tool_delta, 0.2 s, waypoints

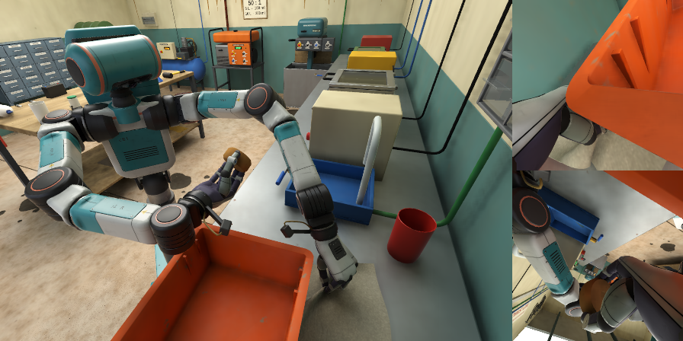R -55 312 496, 47 -57 67, 9 79 60, 61, tips 15 10 122, 21 85 123, 4 86 123, -12 81 120, -28 82 106. L 153 580 329, -6 100 -2, -54 -2 84, 0, tips 16 -41 123, 22 -53 121, 4 -47 123, -12 -47 120, -28 -49 106. Camera 596, -3 56 83, 100 4 0

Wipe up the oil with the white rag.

R500500501500499500485t499522495i499489500m500491499r500497500l500500500 L494508452500501499501t508454465i498525487m502514491r500500500
